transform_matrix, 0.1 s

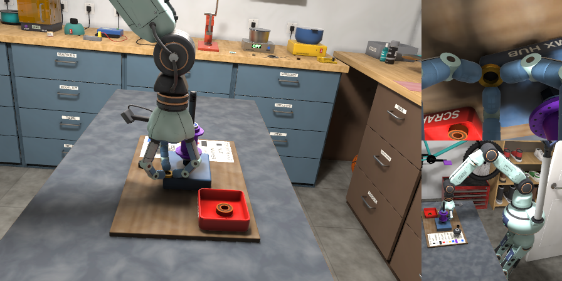R 526 38 898, 0 0 -100, 64 77 0, 19, tips 0 -19 132, 15 8 132, -14 8 132. Base. Camera 606 -622 1271, 0 92 -40, 99 4 9
matrix: -0.767 0.642 -0.003 0.526 0.642 0.767 0.004 0.038 0.005 0.001 -1.000 0.898; gripper: 0.019; thumb: 0.000 -0.019 0.132; index: 0.015 0.008 0.132; middle: -0.014 0.008 0.132
base: 0.000 0.000 0.000

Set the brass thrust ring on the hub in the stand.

gripper: 0.004; thumb: 0.000 -0.017 0.130; index: 0.012 0.007 0.130; middle: -0.010 0.006 0.129
